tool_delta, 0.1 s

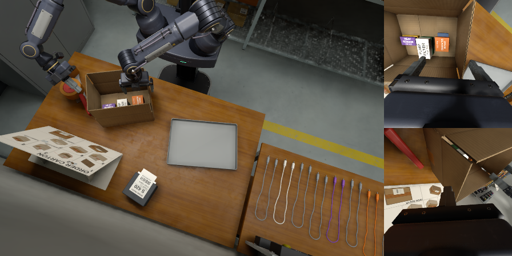R -465 928 497, 58 70 -41, 81 -50 29, 0. L -189 916 495, -1 100 3, 99 1 13, 110. Base. Camera 1937, 6 94 33, 100 -6 0

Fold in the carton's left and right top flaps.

R503502506501500500500 L500501508499500496500 B500500500
